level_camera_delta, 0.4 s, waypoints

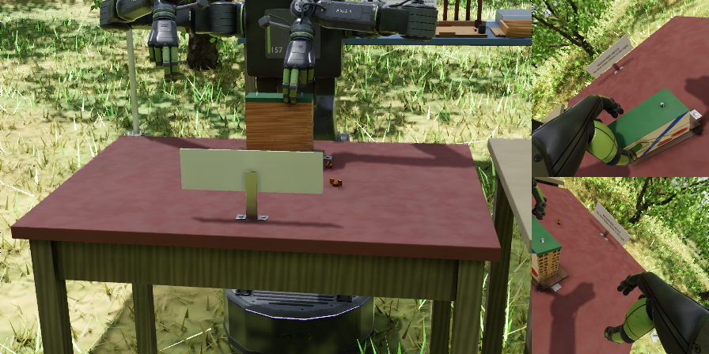R -253 396 2002, 0 100 0, 7 0 -100, 69, tips 15 5 124, 23 89 126, 6 89 125, -10 40 66, -21 39 60. L 59 446 1946, -3 100 3, 15 -3 99, 70, tips 15 -4 125, 24 -89 125, 7 -89 125, -10 -42 59, -22 -40 54. Base. Camera 616, -1 32 95, 100 2 0

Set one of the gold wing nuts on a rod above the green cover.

R500500500t500500500i500500500m500500500r500500499l501500500 L500494499500500500499t500500500i500500500m500500500r500501506l500501504 B500500500
